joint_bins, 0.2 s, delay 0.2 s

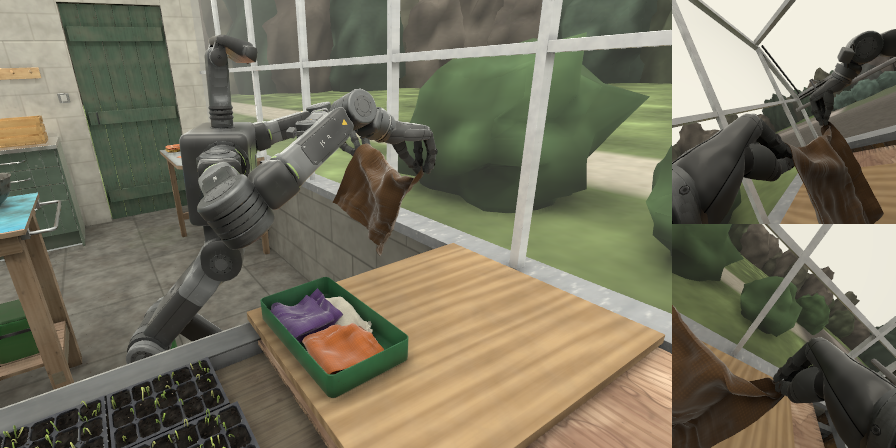R joints 90 79 -59 117 81 -58 23, 482 -314 1167, 38 13 -91, 87 28 41, 0, tips 13 40 125, 22 50 126, 3 51 125, -12 47 122, -27 49 109. L joints 104 30 -91 136 9 -60 104, 385 -99 1167, 47 -64 -61, -53 34 -77, 0, tips 14 -39 125, 21 -48 125, 4 -48 126, -13 -47 122, -28 -49 109. Torso joints 284. Base. Camera 203 -1178 1379, 9 93 -36, 99 -11 -4

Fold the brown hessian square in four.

129 127 129 127 129 126 128 0 128 128 128 128 128 128 128 128 128 128 128 128 128 128 128 126 132 125 124 110 148 117 0 128 128 128 128 128 128 128 128 128 128 128 128 128 128 128 128 128 128 128
